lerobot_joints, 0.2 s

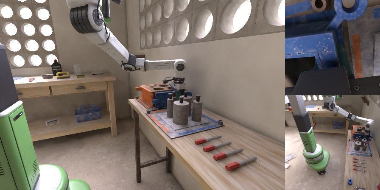R joints -47 55 84 83 -49 -95 -30, 826 16 43, 1 12 -99, -5 -99 -12, 16. Torso joints 495. Base. Camera 305 -742 335, 34 90 -27, 93 -36 -3
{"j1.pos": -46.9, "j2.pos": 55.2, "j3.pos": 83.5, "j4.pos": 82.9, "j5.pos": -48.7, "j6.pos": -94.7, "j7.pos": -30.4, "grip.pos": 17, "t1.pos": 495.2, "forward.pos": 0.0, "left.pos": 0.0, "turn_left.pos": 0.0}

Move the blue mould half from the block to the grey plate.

{"j1.pos": -46.8, "j2.pos": 56.8, "j3.pos": 82.2, "j4.pos": 85.3, "j5.pos": -49.6, "j6.pos": -97.7, "j7.pos": -31.5, "grip.pos": 0, "t1.pos": 496.0, "forward.pos": 0.0, "left.pos": 0.0, "turn_left.pos": 0.0}
